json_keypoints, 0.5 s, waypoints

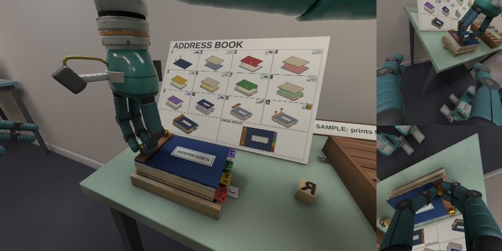R 400 111 89, 1 1 -100, 61 79 1, 5, tips 0 -12 145, 12 10 146, -12 11 146. L 362 315 106, 52 -73 -43, -71 -66 26, 126, tips 0 75 145, 12 -74 147, -12 -74 147. Base. Head 6 27. Camera 197 10 231, 89 10 -45, 11 -99 0
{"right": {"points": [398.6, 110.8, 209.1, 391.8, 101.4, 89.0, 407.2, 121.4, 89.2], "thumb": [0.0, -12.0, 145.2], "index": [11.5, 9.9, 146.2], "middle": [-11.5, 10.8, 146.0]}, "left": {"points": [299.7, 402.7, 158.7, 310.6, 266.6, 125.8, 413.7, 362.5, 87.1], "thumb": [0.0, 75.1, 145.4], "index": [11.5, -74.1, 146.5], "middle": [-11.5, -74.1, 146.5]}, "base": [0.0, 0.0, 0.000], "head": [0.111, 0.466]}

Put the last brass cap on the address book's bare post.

{"right": {"points": [398.9, 110.7, 202.8, 393.7, 103.5, 82.7, 405.9, 119.3, 82.9], "thumb": [0.0, -3.6, 141.9], "index": [11.5, 3.5, 143.8], "middle": [-11.5, 4.1, 143.3]}, "base": [-0.2, -0.1, 0.000]}
